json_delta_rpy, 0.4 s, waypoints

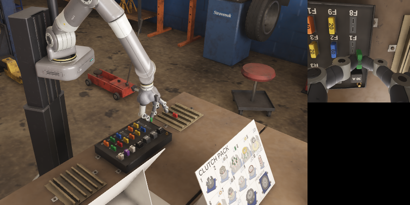R 531 -50 109, 6 10 -99, 44 89 11, 2, tips 0 -13 175, 30 95 176, 0 12 177, -30 95 176. Base. Camera 878 -1318 983, -21 83 -52, 97 26 2

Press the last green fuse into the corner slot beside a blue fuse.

{"arm": {"position": {"x": -4.7, "y": -6.0, "z": -21.3}, "rotation": {"roll": -0.1, "pitch": 0.5, "yaw": -0.1}, "grip": 0.00, "thumb": {"thumb_x": 0.0, "thumb_y": 24.6, "thumb_z": -13.4}, "index": {"index_x": 0.0, "index_y": 0.6, "index_z": -0.2}, "middle": {"middle_x": 0.0, "middle_y": -38.2, "middle_z": -23.6}, "ring": {"ring_x": 0.0, "ring_y": -0.4, "ring_z": 0.2}}, "base": {"forward": 0.6, "left": -0.1, "turn_left": 0.0}}
